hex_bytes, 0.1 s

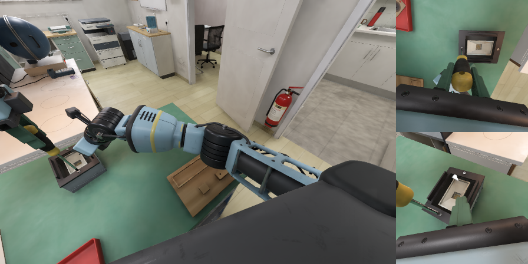R -405 379 281, -77 63 8, 11 0 99, 0. L -414 260 220, 0 100 -1, -60 1 80, 33. Base. Head -18 47. Camera 498, 0 73 69, 100 0 0

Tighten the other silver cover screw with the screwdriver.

800800800800800800FEE800800800800800800FF6800800800800800
